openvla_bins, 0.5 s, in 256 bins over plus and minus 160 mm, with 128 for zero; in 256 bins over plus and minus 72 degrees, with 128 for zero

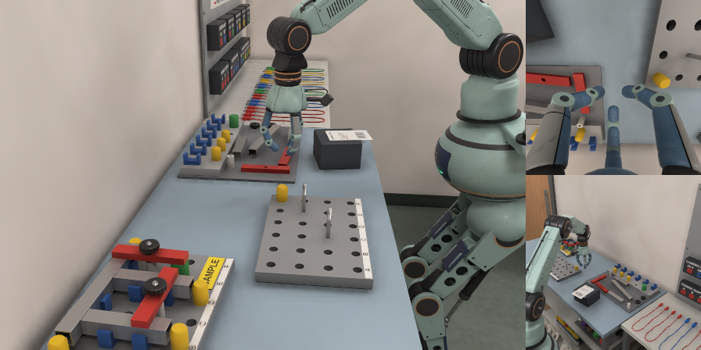R 53 -67 1144, -1 91 42, -59 33 -73, 30, tips 0 -23 147, 20 11 147, -20 12 147. Base. Camera 1370, 0 -91 -41

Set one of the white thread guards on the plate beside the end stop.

138 86 208 127 128 128 54 128 128 128 128 128 128 128 128 128 128 128 128
